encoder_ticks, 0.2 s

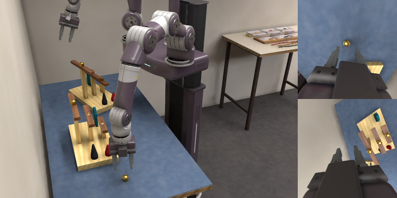R joints 35 -4 25 118 0 21 75, 353 -397 364, 28 -20 -94, -89 31 -33, 40. L joints 22 57 27 72 1 24 39, 465 348 68, 0 -1 -100, 88 -48 0, 50. Torso joints 816. Base. Camera 901 1131 845, -51 -71 -48, -81 58 -1
2451,2001,2327,3393,2045,2291,2902,40,2294,2699,2354,2871,2057,2318,2489,50,816,0,0,2048

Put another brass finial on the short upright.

2451,2001,2327,3392,2045,2291,2903,40,2294,2718,2352,2857,2050,2315,2495,50,816,0,0,2048
